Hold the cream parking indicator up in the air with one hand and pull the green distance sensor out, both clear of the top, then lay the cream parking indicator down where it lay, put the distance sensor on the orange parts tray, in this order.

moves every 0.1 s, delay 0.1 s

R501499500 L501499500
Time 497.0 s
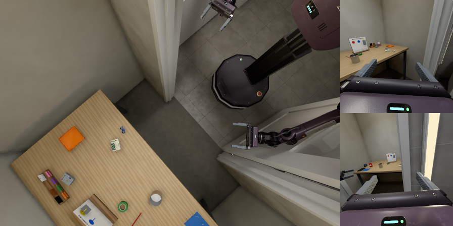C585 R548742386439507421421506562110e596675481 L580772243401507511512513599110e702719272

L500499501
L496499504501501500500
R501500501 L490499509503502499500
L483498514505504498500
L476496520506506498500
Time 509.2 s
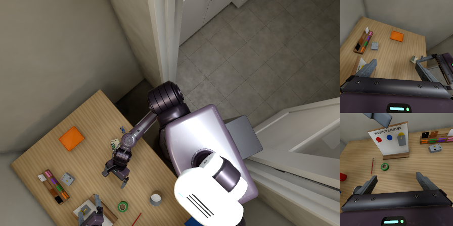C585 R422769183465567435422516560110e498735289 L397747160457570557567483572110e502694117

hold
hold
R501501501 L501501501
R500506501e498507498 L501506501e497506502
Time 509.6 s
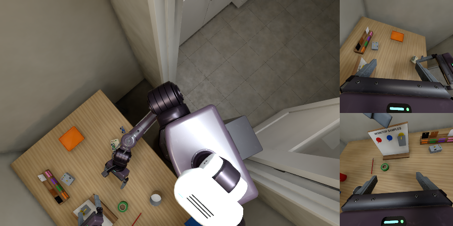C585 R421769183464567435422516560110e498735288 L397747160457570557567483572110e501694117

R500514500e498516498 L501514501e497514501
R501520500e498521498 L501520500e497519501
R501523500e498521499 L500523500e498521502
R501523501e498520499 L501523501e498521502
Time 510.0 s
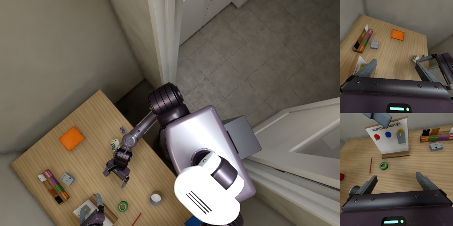C585 R421775183465567435422517560110e498741288 L397753160457571557567483572110e501700117

R501521501e498520499 L502522502e498520502
R501520501e498520498 L502519501e498519502
R501519501e498520498 L501518501e497519501
R501517501e499521498 L501518501e497519501
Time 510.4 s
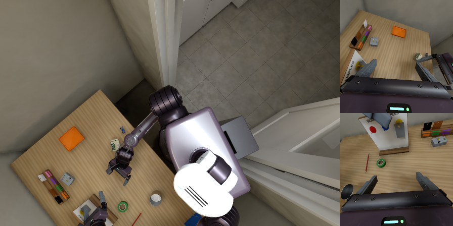C585 R421785183464567435422516560110e498749289 L397763160457570557567483572110e501709117

R501519501e499521498 L501519501e497520501
R501520500e498521498 L501519501e498520501
R501519500e498521498 L501519501e498519501
R501515501e499521497 L501516501e498518501
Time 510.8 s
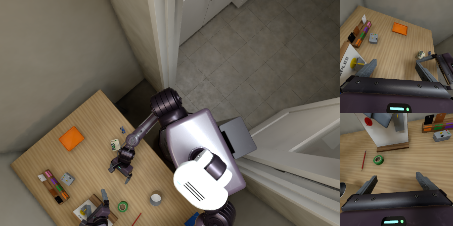C585 R421794183464567435422517560110e498759289 L397772160457570557567483572110e501718117

R501509501e499517497 L501508500e498514500
hold
L501499501
hold
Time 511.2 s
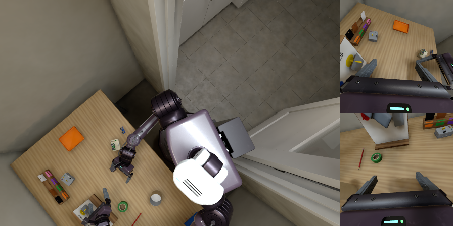C585 R421799183465567435422516560110e498765288 L397777160457570557567483572110e501725117

hold
hold
R495495509500497501494e488499506
R490488518501492502488e477497514 L502500503500500500494
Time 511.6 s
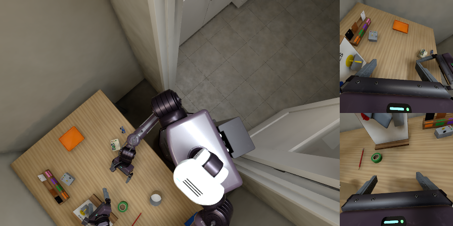C585 R421799183464567435422517560110e498765288 L397777160457570557567483572110e501724117

R484482527501488502500e471496513 L504502512500503501500
R480478535501485503484e466495512 L506504523499506502488
R478476540502483503500e460492514 L510507536499509503500
R478475541502482503494e456487516 L514510545499511504482
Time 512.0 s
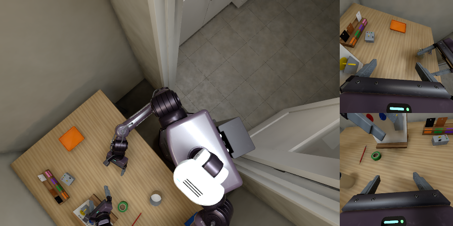C585 R415792194473567431412512546093e487763295 L398778165459570558571484569110e501726118

R478475541502482503500e452479523 L516511549499512504500
R478475541502483503494e449467534 L516511551499513504494
R478475541502483503500e450457539 L516512550498514505500
R478475540502483503495e455451536 L516512550499513505494
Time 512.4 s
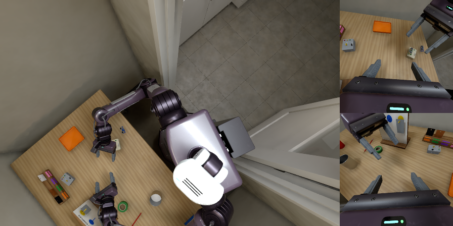C585 R404781212488568428403506522081e468754307 L405783186466569564583490555086e500730122

R480476537502484503500e463450529 L515516548499513504500
R483479533502486503494e470453521 L514522543499513504496
R487484525501489502500e479464513 L511529533499511504500
R492489516501493501500e486476506 L508532524499508503500
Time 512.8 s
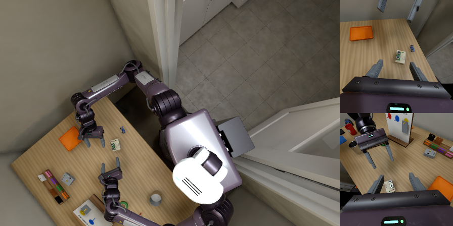C585 R395771229503570429400501498070e452732321 L410791208475568569593497537076e496734129

R497494507501497501500e492488502 L504526513500505502500
R500497502500499501500 L502519504500503501500
L502510500
hold
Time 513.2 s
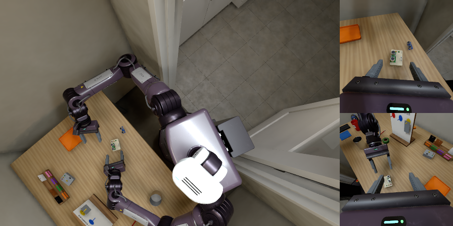C585 R392768233506571430400500491070e449725324 L412803215480568570596500528076e493737136

hold
hold
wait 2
R503500499
R503500498
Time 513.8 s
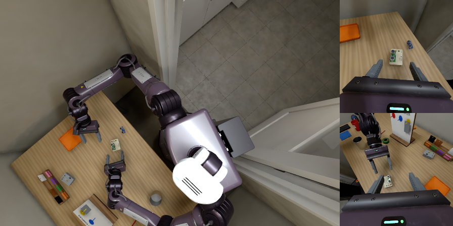C585 R392768233506571429400500491070e449725324 L412804215480568570596500528076e493737136

hold
hold
hold
L500506504
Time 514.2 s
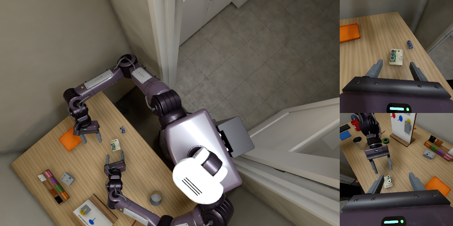C585 R392768233506571429400500491070e449725324 L412804215480568570596500528076e493737136

L499513508
L498520513
L497525516
L497524515e487499522
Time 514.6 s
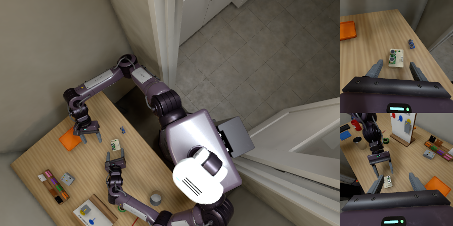C585 R392768233506571430400500491070e449725324 L411811219480568570596500528076e491739141

L498519512e487495518
L499513508e491496514
L500508505e494498510
L500503501e496498506
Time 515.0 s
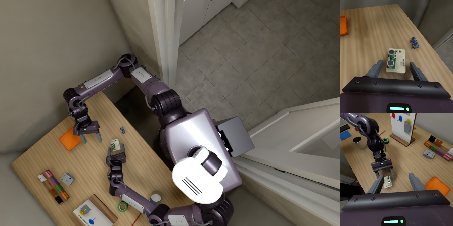C585 R392768233506571429400500491070e449725324 L410819224480568570596500528076e487738148

L501500500
hold
L502499500500500500460
L502499500500500500460
L502499499500500500460
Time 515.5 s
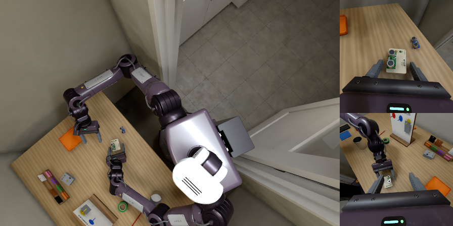C585 R392768233506571429400500491070e449725324 L409820225480568570596500528076e486738149

L502499499500500500460
L502499499500500500460
L501499500500500500490
R502499499500500500491 L501497500500500500490
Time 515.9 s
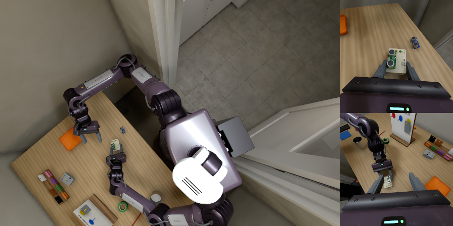C585 R392768233506571429400500491070e449725324 L410820225480568570596500528049e486738149

R505499496 L502489500500500501490
R509500491500500500482e498499499 L502479499
R514501485e498496501 L502467497500502500500
R518501482500500500490e499496501 L502458494500503500500
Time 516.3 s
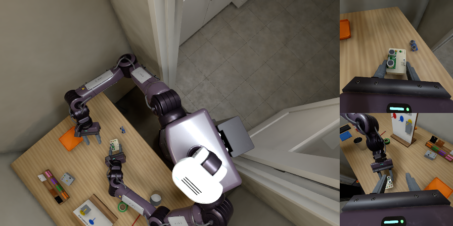C585 R394769230506571429400500491052e449725324 L410814224480568570596500528049e487737146

R520502480 L502454487500505500500
R521502479500500500496 L503456481501507500500
R519502480 L503463477501509499500
R515501484 L503471475500509499500
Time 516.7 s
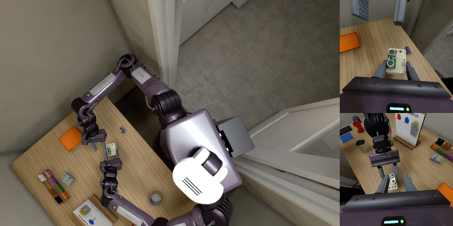C585 R403770221507571430400501491038e449726324 L410795218486568572598500519049e486729137

R511500489 L502480479500507500500
R508500493 L502488486500505500500
R505500496 L502494492500503500500
R503499499
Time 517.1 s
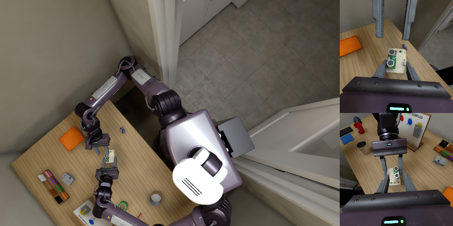C585 R407770217507571430400501491038e449728322 L410787210493568573600500510049e484722133

hold
hold
R502507495500500501500
R503514490
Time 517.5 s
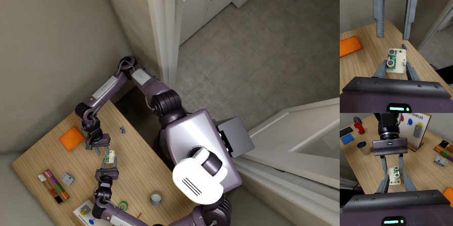C585 R407771216507571429400500491038e449728322 L410787210494568573600500509049e484721133

R503517488501500501500
R503517488
R502513491
R502508495
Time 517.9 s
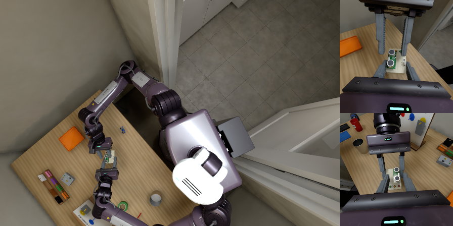C585 R407779211506571430400500491038e449732319 L410787210493568573600500509049e484721133

R502503498
hold
hold
R501499499500500501462
hold
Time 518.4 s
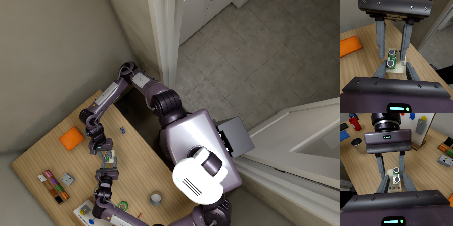C585 R407780211506571430400499491038e449733318 L410787210493568573600500509049e484721133

hold
hold
hold
hold
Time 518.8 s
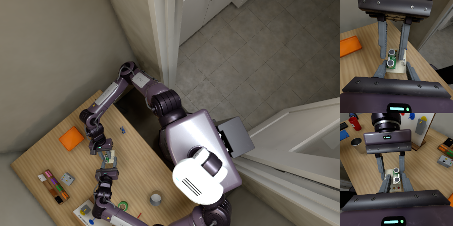C585 R407780210506571430400499491022e449733318 L410787210493568573600500509049e484721133

hold
hold
R502498500
R502495500
R502491500
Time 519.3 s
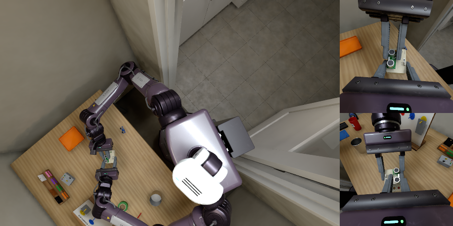C585 R407780210505571430400499491019e449733318 L410787210494568573600500509049e484721133

R502485499
R502483499
R502486500
R501490500
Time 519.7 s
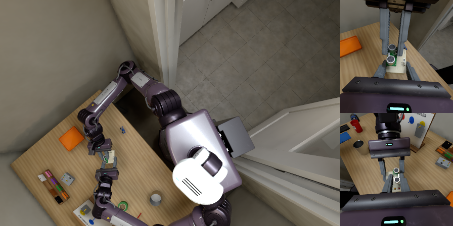C585 R407774210505571430400499491019e448732318 L410787210493568573600500509049e484721133

hold
hold
hold
R494502502500504500500 L502505508500497500500
R486505505500508499500 L501513517500494500500
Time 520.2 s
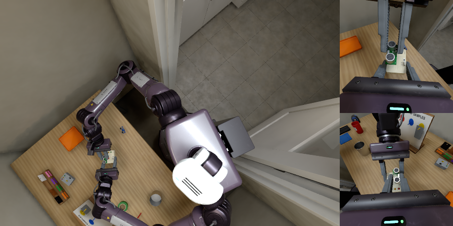C585 R407773210505571430400499491019e447731318 L410787210493568573600500509049e484721133

R476509509500511499500 L501524525501492500500
R468512511500515500500 L500532528501490501500
R465513512499517500500 L500541524500491501500
R465513512499517500500 L500545516500493500500
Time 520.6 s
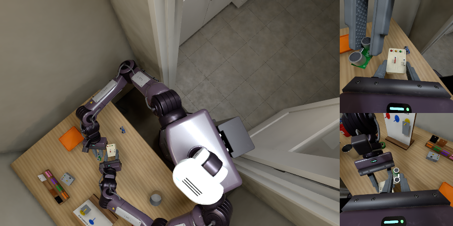C585 R397777214495571430400500508019e449731319 L410798220485568572598500521049e485729138

R464513512500518500500e502509494 L501542508500496500500
R464513512500518499500e501510492 L501534502500498501500
R464513512499518499500e500509492 L502523499
R464512513499517500500e499508491 L502513499
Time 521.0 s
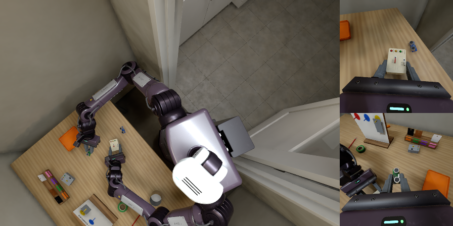C585 R380783220477571433406502534019e450734318 L409816225480568571596500527049e486736147

R465512513500517500500 L502505499
R464512514500518500500 L502500500
R465514513499518500500
R465515513499518500500
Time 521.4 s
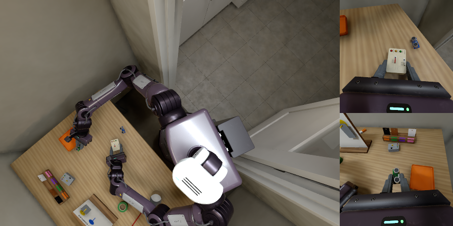C585 R363790226461571441419503558019e450738314 L410820225480568571596500528049e486737149

R465518514500517500500
R466522514500517500500
R470526512500516500500
R475527510500513500500
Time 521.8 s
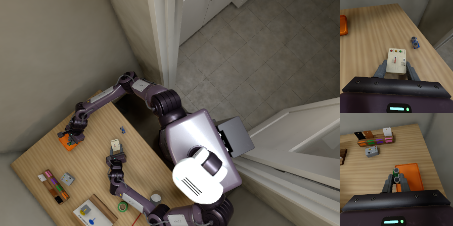C585 R347799232447570453437505577019e447741307 L410820225480568570596500528049e486737149

R483521507500509500500
R491514504500505500500 L501499500500500500527
R497507502
hold
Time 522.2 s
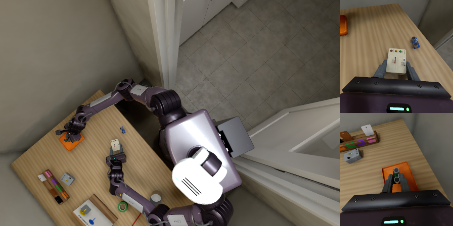C585 R338809236441571461449505586019e445743299 L409820225480568570596500528049e486737149

R502498499
hold
L502499499
hold
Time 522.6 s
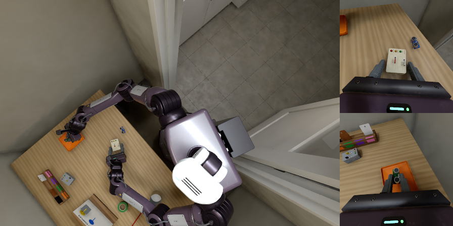C585 R338809236441571461449505586019e445743299 L409820225480568570596500528072e486737149

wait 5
R501498500
hold
R502498500
R502498500500501500500
hold
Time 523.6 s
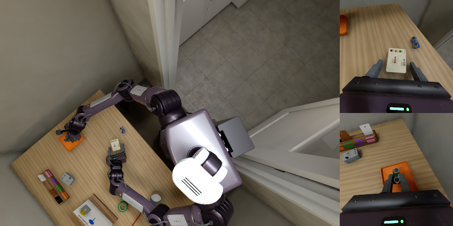C585 R338809236441571461449505586019e445743299 L409820225480568570596500528076e486737149

L502497499
R501503499 L503489494
R501508500 L505479488
R500512500 L507468482e509494474
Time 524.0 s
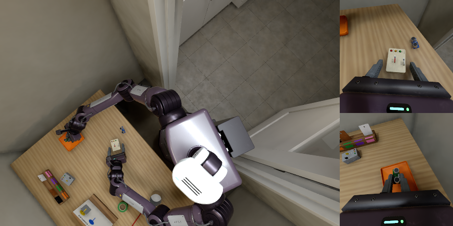C585 R337810236441571461450505586019e445743298 L410818224480568570596500528076e486737147

R500514500 L508459479
R500512500 L507455482500500500500
R501509501 L505457486
R501506501 L504467491
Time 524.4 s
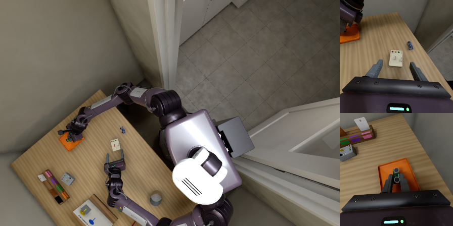C585 R337816236441571461450505586019e444744295 L412802215479568570596500528076e491733133

R501504501500500500531 L503479495
L503489497
L502496498
hold
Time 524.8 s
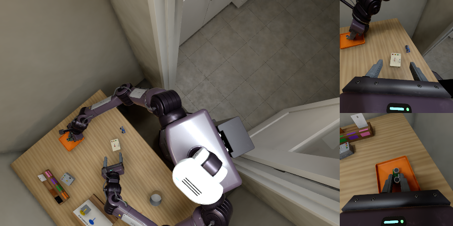C585 R337819237441571461449505586019e444744294 L413791213479568570596500528076e492729128

hold
hold
hold
hold
R504488501
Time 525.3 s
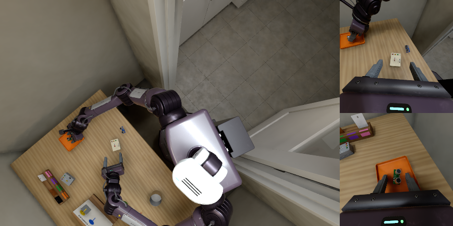C585 R337819237441571461449505586050e444744294 L413791213480568570596500528076e492729128

R507476503e505500512
R511463506e508498520
R515456508
R515454510
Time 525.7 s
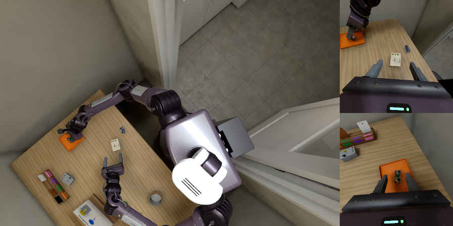C585 R339809238441571461450505586050e447744301 L413791213480568570596500528076e492729128

R515458509
R512468506
R508479504
R504490502
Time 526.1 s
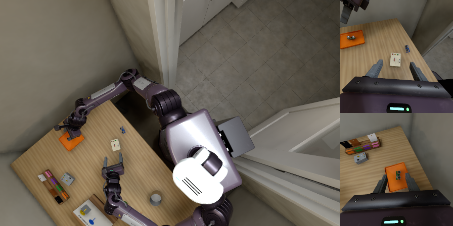C585 R345792242441571461450505586050e450740312 L413791213480568570596500528076e492729128

hold
hold
hold
hold
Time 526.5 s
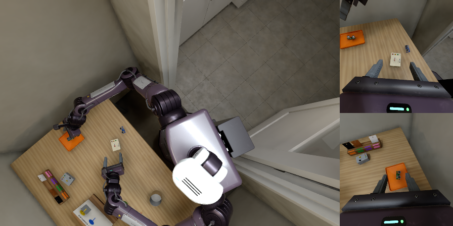C585 R345789242441571461450505586050e450739313 L413791213480568570596500528076e492729128

hold
hold
hold
hold
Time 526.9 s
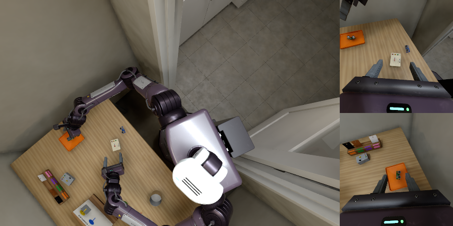C585 R346789242441571461450505586050e450739313 L413791213480568570596500528076e492729128

hold
hold
hold
hold
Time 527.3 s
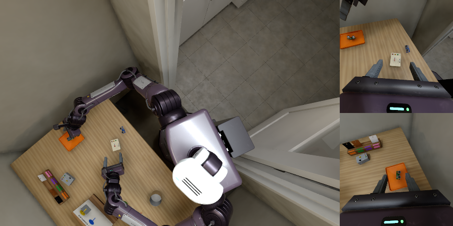C585 R346789242441571461450505586050e450739313 L413791213480568570596500528076e492729128

done
